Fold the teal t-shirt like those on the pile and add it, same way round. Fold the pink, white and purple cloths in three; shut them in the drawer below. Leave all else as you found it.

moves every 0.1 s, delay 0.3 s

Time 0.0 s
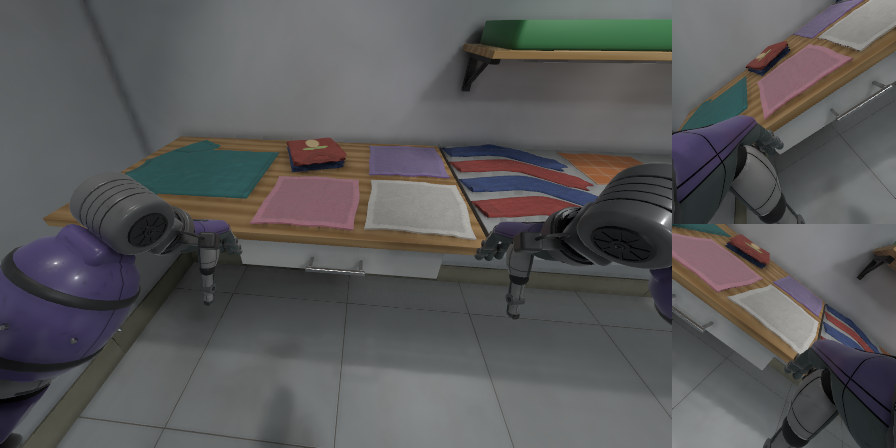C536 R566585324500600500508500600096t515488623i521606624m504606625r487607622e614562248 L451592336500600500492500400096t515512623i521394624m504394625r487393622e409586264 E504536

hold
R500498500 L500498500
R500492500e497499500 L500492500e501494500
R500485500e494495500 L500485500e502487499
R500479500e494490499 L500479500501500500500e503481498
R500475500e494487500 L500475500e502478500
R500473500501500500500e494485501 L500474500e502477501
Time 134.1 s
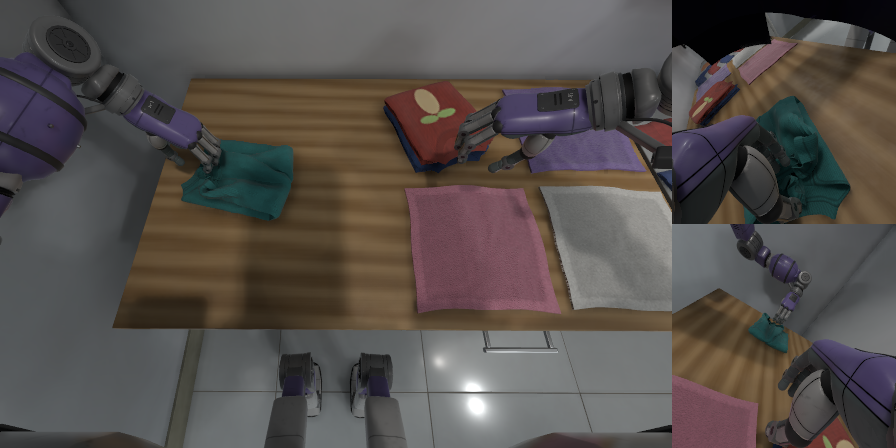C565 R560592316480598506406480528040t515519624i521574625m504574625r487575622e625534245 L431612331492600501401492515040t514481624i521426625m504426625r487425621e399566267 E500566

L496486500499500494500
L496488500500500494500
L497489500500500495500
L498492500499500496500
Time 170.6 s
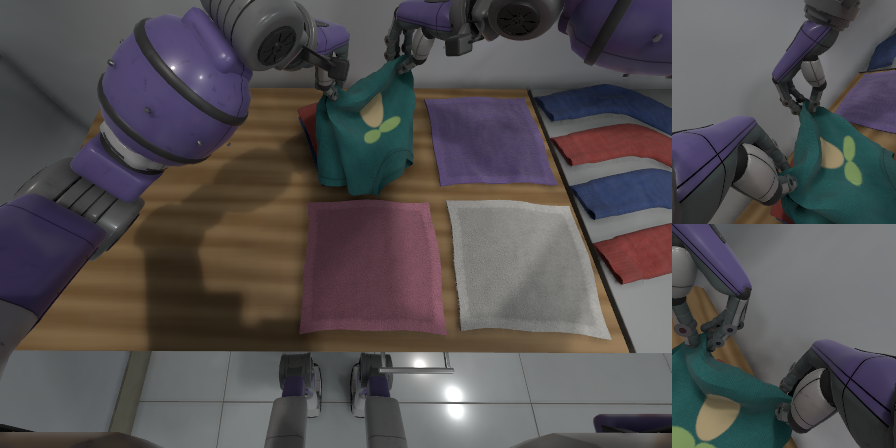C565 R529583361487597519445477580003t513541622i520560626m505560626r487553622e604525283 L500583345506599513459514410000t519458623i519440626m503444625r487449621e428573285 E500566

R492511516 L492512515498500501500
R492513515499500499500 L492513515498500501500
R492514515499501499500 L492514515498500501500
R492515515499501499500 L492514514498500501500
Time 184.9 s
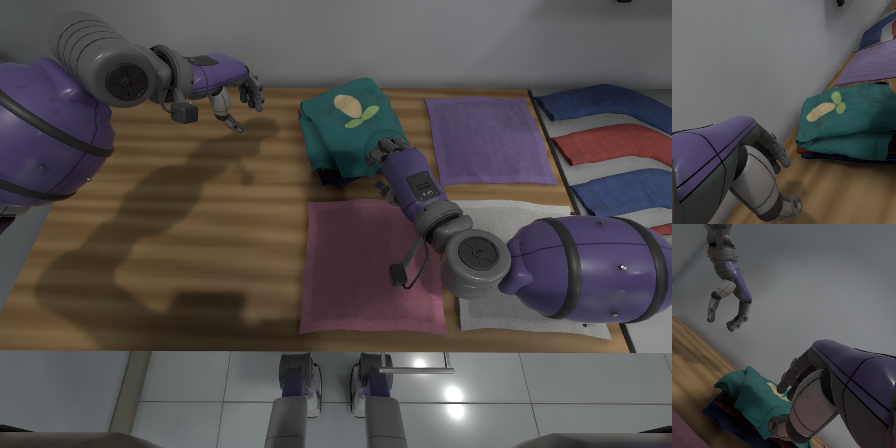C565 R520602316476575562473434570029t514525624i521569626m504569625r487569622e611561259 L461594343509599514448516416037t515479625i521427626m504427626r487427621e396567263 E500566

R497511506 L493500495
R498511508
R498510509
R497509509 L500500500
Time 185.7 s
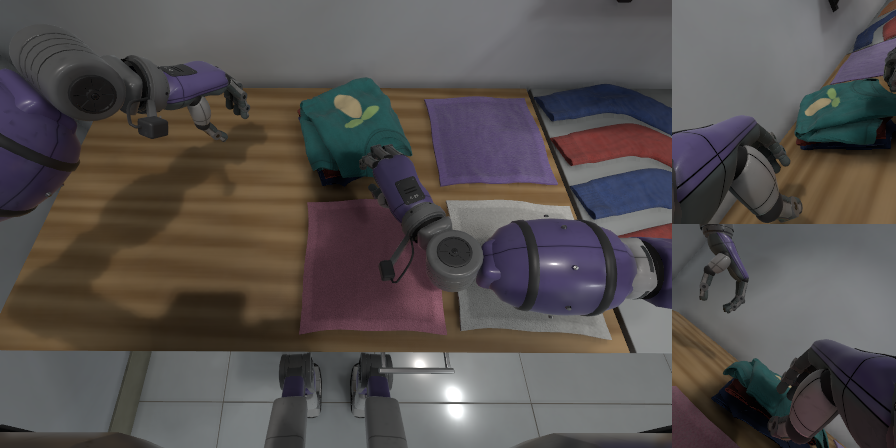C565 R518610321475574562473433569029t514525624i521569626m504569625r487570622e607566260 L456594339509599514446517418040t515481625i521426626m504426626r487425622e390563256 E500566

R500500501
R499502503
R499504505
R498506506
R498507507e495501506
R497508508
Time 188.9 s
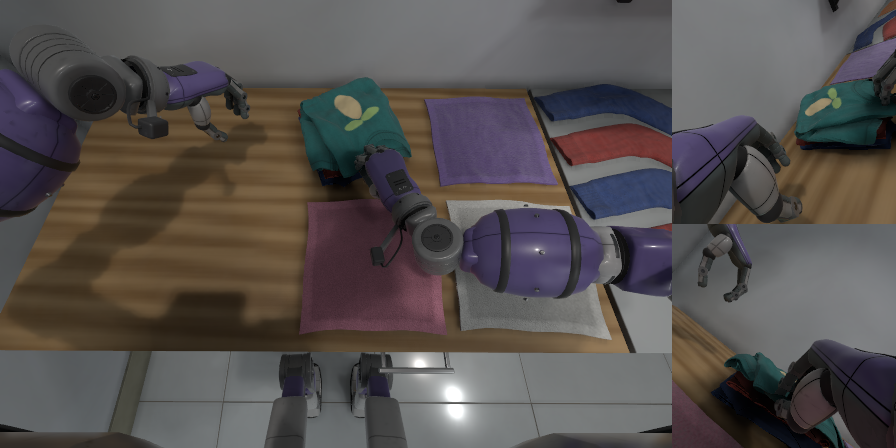C565 R516615328475574562473433569000t516545620i522556624m504557623r487556622e603569264 L456594339509599514446517418040t515481625i521426626m504426626r487425622e390563256 E500566

Rt503520490i499483493
Rt504521489i500482492m500493497r500498500
hold
R500498500501500500500
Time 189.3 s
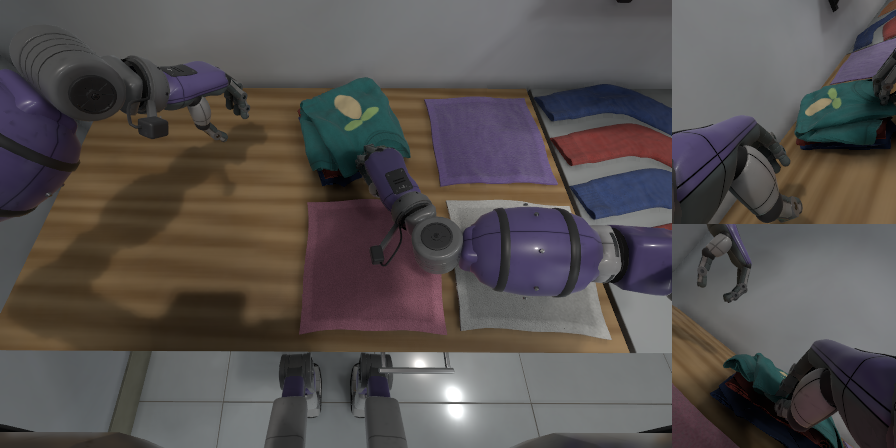C565 R516615328475575562473433569000t515545621i519556625m504555624r487552622e603568264 L456594339509599514446517418040t515481625i521426626m504426626r487425622e390563256 E500566

R500495500502500500500
R500493500502501501500
R500492501503501501500
R500492501503501501500
R500492501503500501500
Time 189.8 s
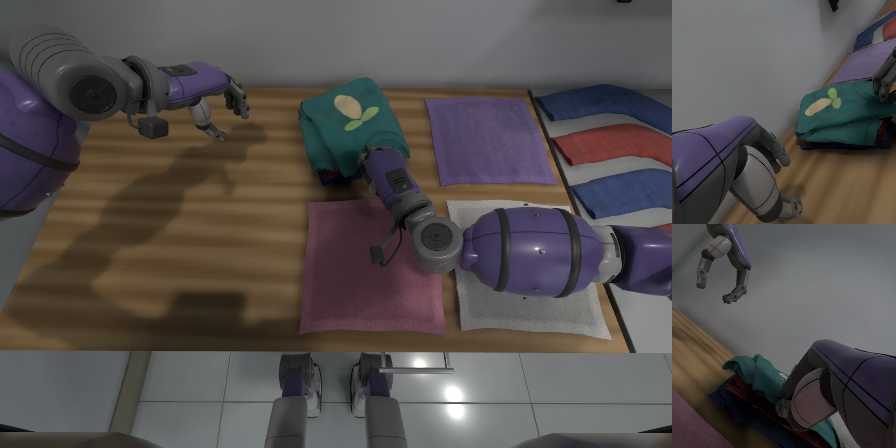C565 R516614328475574563473432569000t514545621i517556625m503555624r487551622e603568264 L456594339509599514446517418040t515481625i521426626m504426626r487425622e390563256 E500566

R500492501502500501500
R499493500502500501500
hold
R500499500
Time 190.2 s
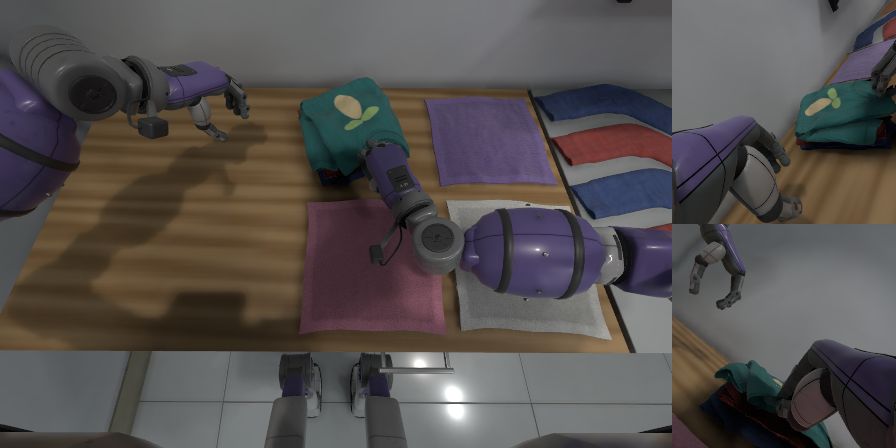C565 R516611329475571566475429566000t514545621i517556625m503555624r487551622e603569264 L456594339509599514446517418040t515481625i521426626m504426626r487425622e390563256 E500566

hold
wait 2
R499498501500501500500
R499495501e498497504
R498493501500501500500
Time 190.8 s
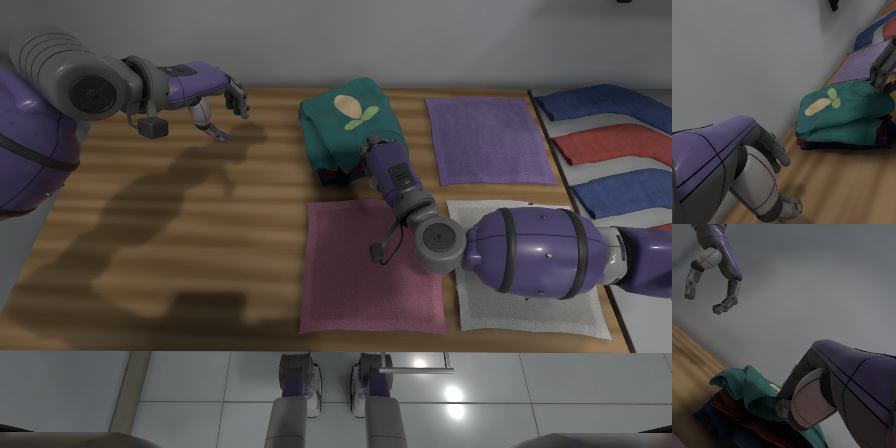C565 R516609329475569567476428565000t514545621i517556625m503555624r487551622e603568263 L456594339509599514446517418040t515481625i521426626m504426626r487425622e390563256 E500566

R498492501500501500500
R497492501500502500500
R496491501500502500500
R496493501500502500500
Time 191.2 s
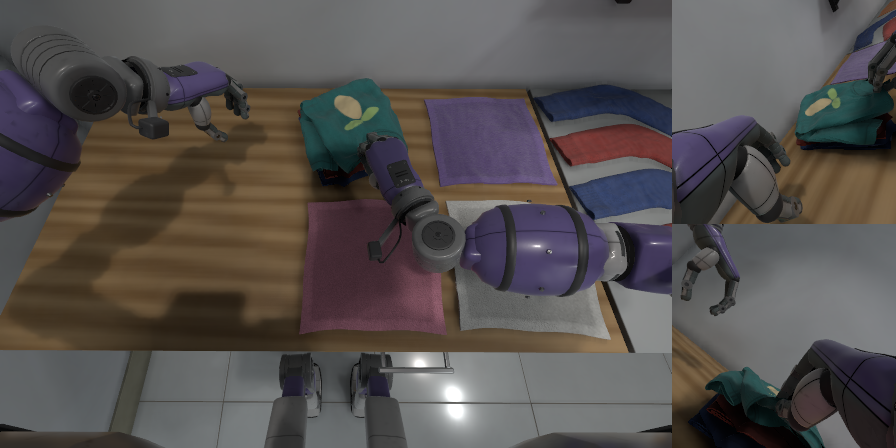C565 R515607329476570568476428565000t514545621i517556625m503555624r487551622e603568265 L456594339509599514446517418040t515481625i521426626m504426626r487425622e390563256 E500566

R495494500500502500500 L500500500
R495496500500502500500
R493498499500503500500
R492499498500504500500
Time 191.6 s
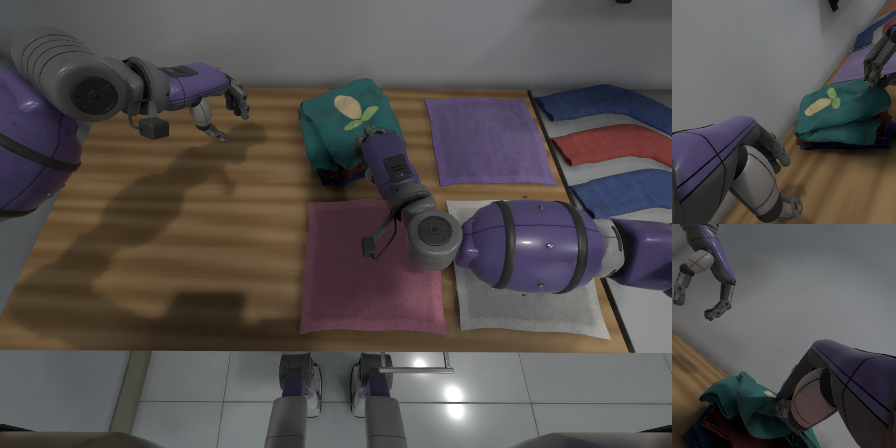C565 R514604330478569568478428566000t514545621i517556625m503555624r487551622e602568266 L456594339509599514446517418040t515481625i521426626m504426626r487425622e390563256 E500566

R490500496500504500500
R489500495500504500500
R488500494500504500500e485510506
R489500493500504500500
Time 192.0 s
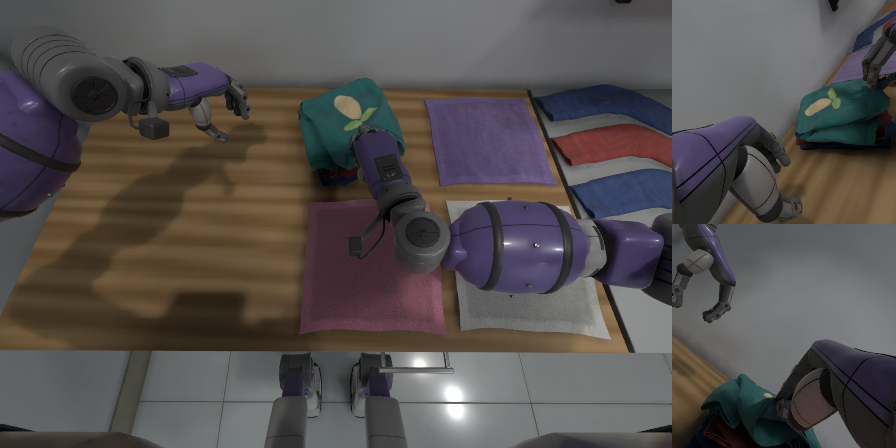C565 R511603329481569569481428567000t514545621i517556625m503555624r487551622e599571267 L456594339509599514446517418040t515481625i521426626m504426626r487425622e390563256 E500566

R490500493500504500500
R493501495500504500500
R495502496500503500500
R497503497500503500500
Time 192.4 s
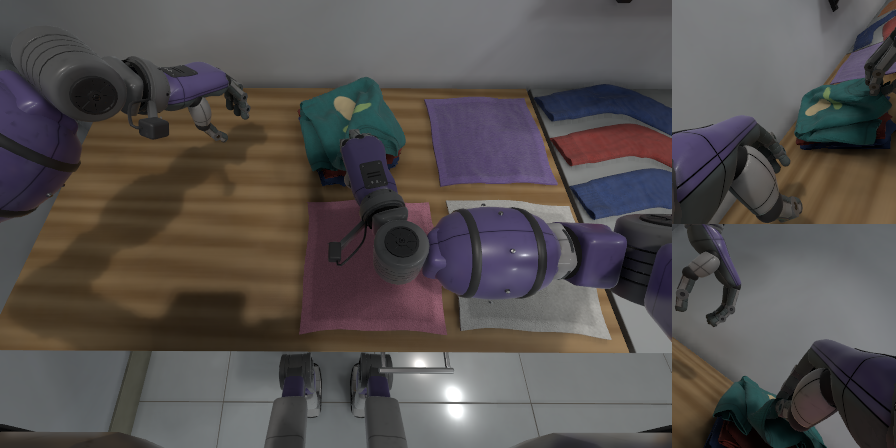C565 R506603326485570570485428568000t514545621i517556625m503555624r487551622e593575269 L456594339509599514446517418040t515481625i521426626m504426626r487425622e390563256 E500566

R498505497
R498507497500501500500
R499508497500501500500
R499507498
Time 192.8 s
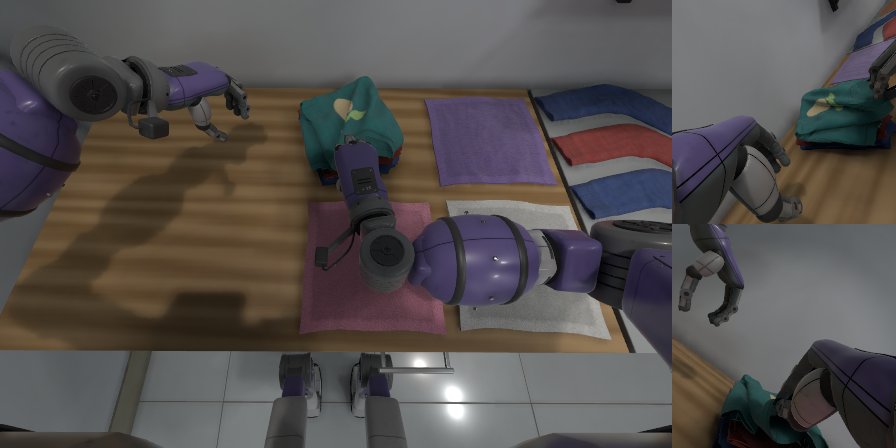C565 R504604325488570571489428569000t514545621i517556625m503555624r487551622e589578269 L456594339509599514446517418040t515481625i521426626m504426626r487425622e390563256 E500566

R499506499500501500500
hold
R500501499
hold
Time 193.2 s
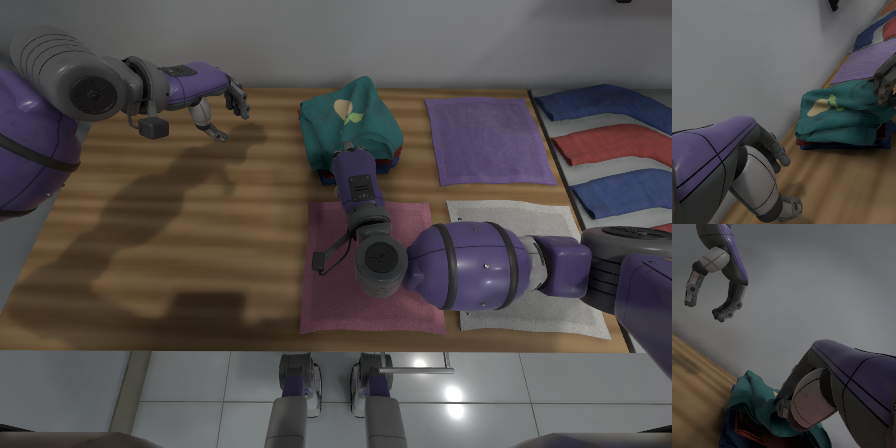C565 R504607324489569571489428569000t514545621i517556625m503555624r487551622e587580268 L456594339509599514446517418040t515481625i521426626m504426626r487425622e390563256 E500566

hold
R500497501500500502500
R500493501500499504500
R501490501501499506500
R501489502501499506500e505494502
